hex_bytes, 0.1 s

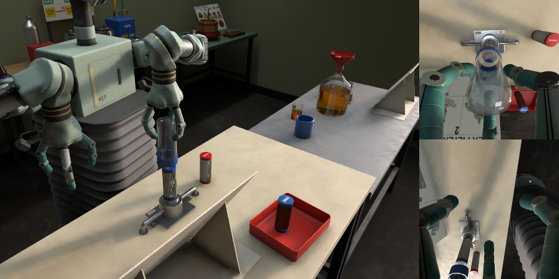R -335 483 685, 0 100 0, -37 0 93, 99, tips 0 -58 147, 50 29 146, -50 29 147. L -109 439 811, 0 100 0, 19 0 98, 48, tips 0 32 146, 29 -15 146, -27 -15 145. Base. Camera 724, 1 49 87, 100 -2 0

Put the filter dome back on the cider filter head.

8008008008008008004C98008008008008008008008008007F88018568017F3800C42800800800800800800800800800800800800
